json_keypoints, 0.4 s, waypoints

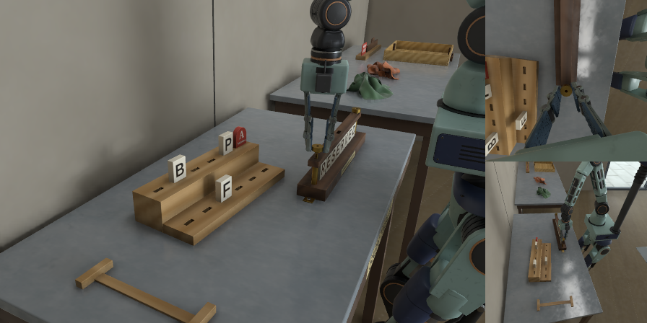R 330 73 936, 0 0 -100, -96 -27 0, 26. Base. Camera 84 958 1292, 40 -82 -41, -89 -45 1
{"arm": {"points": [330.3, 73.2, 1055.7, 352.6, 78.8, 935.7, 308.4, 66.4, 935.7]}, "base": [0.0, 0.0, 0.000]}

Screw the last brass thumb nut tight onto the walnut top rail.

{"arm": {"points": [330.2, 74.7, 1054.5, 340.1, 77.3, 934.5, 320.9, 71.9, 934.5]}, "base": [0.1, -0.1, 0.000]}
